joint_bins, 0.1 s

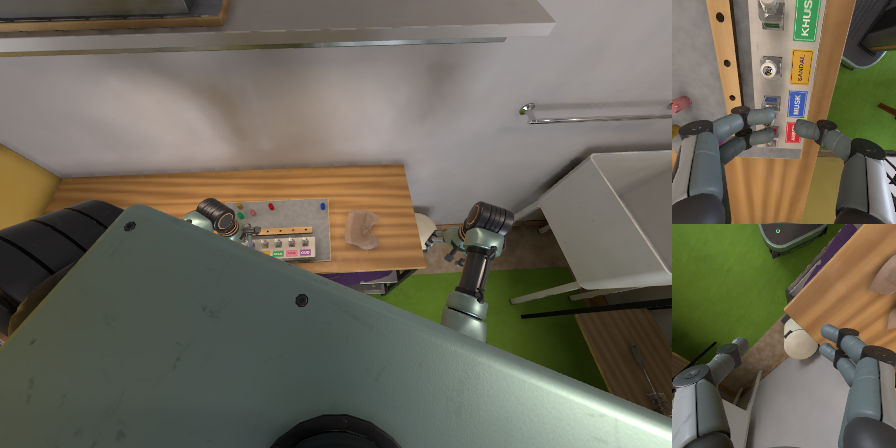R joints 7 -5 95 -5 -102 -72, 452 -206 163, 0 0 -100, 32 95 0, 80, tips 0 -49 146, 12 48 146, -12 48 146. L joints -32 43 104 38 -69 35, 256 422 89, 0 0 -100, -91 -42 0, 19, tips 0 19 129, 12 -17 131, -12 -17 130. Torso joints 923. Base. Head 22 64. Camera 107 23 865, 40 16 -90, 37 -93 0

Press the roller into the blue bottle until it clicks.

128 128 128 128 128 128 162 128 128 128 128 128 128 128 128 128 129 126 126 127 129 126 38 128 128 128 128 128 128 128 128 128 128 128 128 128 128 128
